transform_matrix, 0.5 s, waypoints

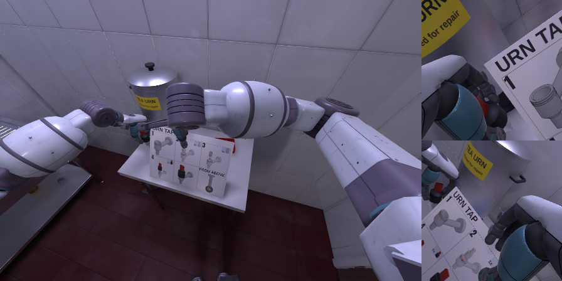R 522 48 333, 5 2 -100, 99 10 6, 41, tips 21 27 153, 33 89 155, 9 88 154. L 696 271 191, -1 0 -100, -89 45 1, 41, tips 22 -27 153, 34 -88 155, 8 -89 155. Base. Camera 140 -9 721, 67 -8 -74, -12 -99 0
right matrix: -0.103 0.993 0.054 0.522 0.995 0.102 0.021 0.048 0.016 0.056 -0.998 0.333; gripper: 0.041; thumb: 0.021 0.027 0.153; index: 0.033 0.089 0.155; middle: 0.009 0.088 0.154
left matrix: -0.449 -0.893 -0.014 0.696 -0.893 0.449 0.003 0.271 0.003 0.014 -1.000 0.191; gripper: 0.041; thumb: 0.022 -0.027 0.153; index: 0.034 -0.088 0.155; middle: 0.008 -0.089 0.155
base: 0.000 0.000 0.000

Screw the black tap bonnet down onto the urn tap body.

right matrix: -0.103 0.993 0.054 0.522 0.995 0.102 0.021 0.048 0.015 0.056 -0.998 0.333; middle: 0.009 0.088 0.155
left matrix: 0.362 -0.932 -0.009 0.696 -0.932 -0.362 0.007 0.269 -0.010 0.006 -1.000 0.190; gripper: 0.048; thumb: 0.021 -0.024 0.153; index: 0.033 -0.093 0.155; middle: 0.008 -0.091 0.155
